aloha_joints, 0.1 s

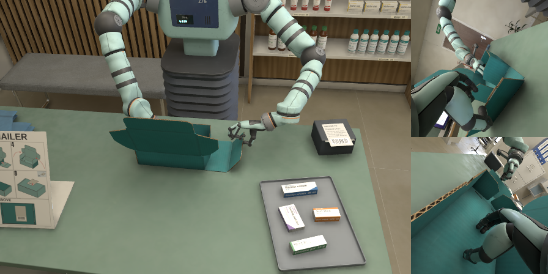R joints 98 22 -137 71 22 27 60, 499 -26 15, 4 0 -100, 8 100 0, 45, tips 12 10 104, 18 68 105, 3 68 105. L joints 29 54 -34 83 139 -61 -81, 486 220 62, 32 -40 -86, -1 91 -42, 19, tips 12 -19 87, 13 -66 92, 5 -37 62. Torso joints 317. Base. Camera 1462 311 967, -73 -15 -67, -17 98 -4
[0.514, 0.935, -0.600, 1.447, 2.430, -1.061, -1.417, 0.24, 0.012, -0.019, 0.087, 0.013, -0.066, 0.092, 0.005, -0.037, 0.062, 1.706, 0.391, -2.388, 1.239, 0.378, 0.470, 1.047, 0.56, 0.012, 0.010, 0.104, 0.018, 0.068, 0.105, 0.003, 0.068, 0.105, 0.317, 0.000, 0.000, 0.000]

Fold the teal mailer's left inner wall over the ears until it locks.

[0.512, 0.913, -0.598, 1.426, 2.440, -1.065, -1.433, 0.24, 0.015, -0.019, 0.087, 0.014, -0.066, 0.091, 0.005, -0.037, 0.062, 1.671, 0.380, -2.375, 1.208, 0.377, 0.473, 1.033, 0.37, 0.016, 0.025, 0.104, 0.018, 0.071, 0.106, 0.003, 0.068, 0.105, 0.316, 0.000, 0.000, 0.000]
